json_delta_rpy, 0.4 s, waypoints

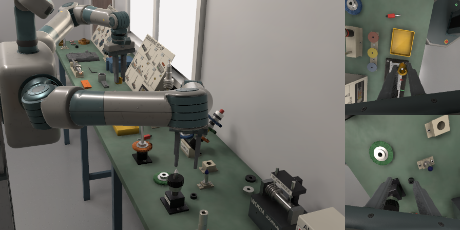R 524 -260 959, -8 -15 -98, 87 -49 0, 56. L 440 302 1076, 0 1 -100, -96 -28 -1, 22. Base. Camera -14 -1385 1730, 35 83 -43, 93 -37 5

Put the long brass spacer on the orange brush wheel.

{"right": {"position": {"x": 0.4, "y": -0.4, "z": 0.0}}, "left": {"position": {"x": 2.8, "y": -163.8, "z": 2.7}, "rotation": {"roll": -0.4, "pitch": 0.3, "yaw": 7.2}, "grip": 0.10}}
